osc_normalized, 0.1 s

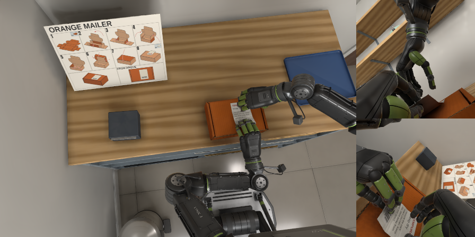R 537 39 128, 9 5 -99, -1 100 5, 28, tips 15 26 125, 21 69 126, 4 68 125, -12 69 122, -27 71 110. L 479 51 105, 87 3 -50, -50 -3 -87, 0, tips 16 -44 123, 21 -54 125, 4 -55 125, -12 -52 121, -27 -52 109. Base. Camera 302 352 1026, 24 -4 -97, -11 -99 1

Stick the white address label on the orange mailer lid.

[-0.004, 0.027, -0.061, -0.019, 0.023, 0.006, 0.42, 0.000, 0.000, 0.000, 0.000, 0.000, 0.000, 0.000, 0.000, 0.000, 0.000, 0.000, 0.000, 0.000, 0.000, 0.000, -0.003, 0.001, -0.015, 0.000, 0.000, 0.007, 1.00, 0.000, 0.000, 0.000, 0.000, 0.000, 0.000, 0.000, 0.000, 0.000, 0.000, 0.000, 0.000, 0.000, 0.000, 0.000, 0.000, 0.000, 0.000]
